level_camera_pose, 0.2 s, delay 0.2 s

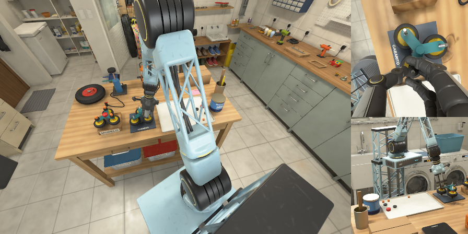R -203 724 640, -23 97 0, 0 0 100, 22, tips 0 -15 174, 30 -1 174, 0 31 179, -30 -1 174. Camera 1711, 0 76 65, 100 0 0
R449681410477597500500500600022t500500500i500500500m500500500r500500500

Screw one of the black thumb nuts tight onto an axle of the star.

R449681410478597506524500597007t500514494m500481495
